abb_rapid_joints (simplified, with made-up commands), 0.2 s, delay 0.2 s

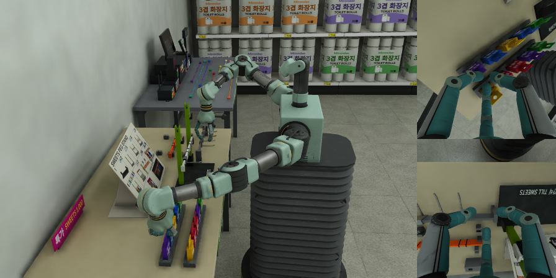R joints 119 40 -125 109 131 -79 17, 473 -211 134, 0 6 -100, 45 89 5, 44, tips 0 -30 146, 26 15 146, -26 15 146. L joints 97 59 -106 31 -96 124 -156, 496 557 132, 3 -49 -87, 5 -87 49, 15, tips 0 16 146, 13 -7 146, -13 -8 146. Torso joints 264. Base. Camera 128 1670 1052, 16 -89 -44, -99 -16 -3
T_ROB_R: MoveAbsJ [119.5,40.5,-124.9,108.5,131.5,-79.2,16.8], v10, fine, tool0;
T_ROB_R: g_MoveTo 43.7;
T_ROB_R: Set_thumb [0.0,-30.0,146.5];
T_ROB_R: Set_index [25.5,14.6,146.3];
T_ROB_R: Set_middle [-26.1,15.2,146.3];
T_ROB_L: MoveAbsJ [96.8,58.8,-105.5,31.3,-96.4,124.0,-156.1], v10, fine, tool0;
T_ROB_L: g_MoveTo 14.8;
T_ROB_L: Set_thumb [0.0,15.6,146.5];
T_ROB_L: Set_index [13.3,-7.4,146.4];
T_ROB_L: Set_middle [-13.4,-7.5,146.4];
Set_torso [263.7];
Set_base [0.0,0.0,0.0];

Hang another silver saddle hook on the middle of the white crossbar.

T_ROB_R: MoveAbsJ [114.3,43.9,-124.8,98.5,129.5,-83.9,7.9], v200, fine, tool0;
T_ROB_R: g_MoveTo 44.1;
T_ROB_R: Set_thumb [0.0,-30.3,146.0];
T_ROB_R: Set_index [25.9,14.8,146.1];
T_ROB_R: Set_middle [-26.1,15.0,146.4];
T_ROB_L: MoveAbsJ [96.9,58.8,-105.6,31.1,-96.4,124.2,-156.3], v10, fine, tool0;
T_ROB_L: g_MoveTo 15.2;
T_ROB_L: Set_thumb [0.0,15.7,146.5];
T_ROB_L: Set_index [13.5,-7.7,146.6];
T_ROB_L: Set_middle [-13.6,-7.8,146.5];
Set_base [0.0,-0.2,0.0];
